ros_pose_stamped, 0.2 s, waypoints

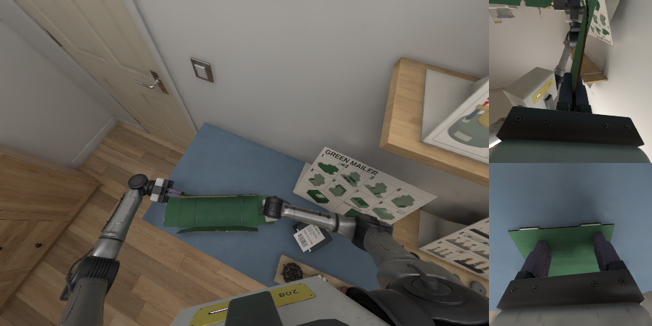R 260 -135 15, 0 1 -100, -100 7 0, 70. L 393 230 168, -41 -91 -4, 89 -41 19, 2. Base. Head -12 69. Camera 215 -11 852, 36 -7 -93, -20 -98 0
right_pose: {position: {x: 0.2603, y: -0.1351, z: 0.0146}, orientation: {x: -0.683, y: 0.730, z: 0.002, w: 0.002}}
right_gripper: {position: 0.0702}
left_pose: {position: {x: 0.3930, y: 0.2300, z: 0.1675}, orientation: {x: 0.638, y: 0.333, z: -0.545, w: 0.430}}
left_gripper: {position: 0.0024}
base: {forward: 0.0000, left: 0.0000, turn_left: 0.000}
head: {pan: -0.201, tilt: 1.200}

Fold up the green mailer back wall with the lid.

right_pose: {position: {x: 0.2574, y: -0.1376, z: 0.0016}, orientation: {x: -0.685, y: 0.729, z: 0.001, w: 0.002}}
left_pose: {position: {x: 0.4295, y: 0.2238, z: 0.1639}, orientation: {x: 0.562, y: 0.426, z: -0.592, w: 0.390}}
left_gripper: {position: 0.0004}
base: {forward: -0.0001, left: -0.0001, turn_left: 0.000}
